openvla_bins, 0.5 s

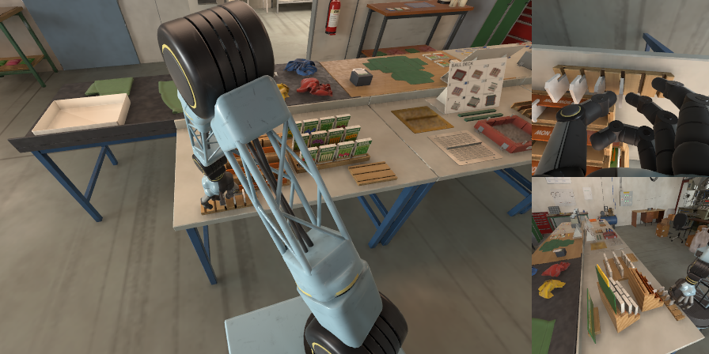R -175 79 996, 0 49 87, -97 19 -11, 14, tips 0 -18 175, 30 60 178, 0 19 178, -30 -25 119. Base. Camera 858, 0 -68 -73

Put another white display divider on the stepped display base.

128 130 130 128 128 128 11 128 132 128 128 128 128 128 125 128 128 128 128 128 128 128
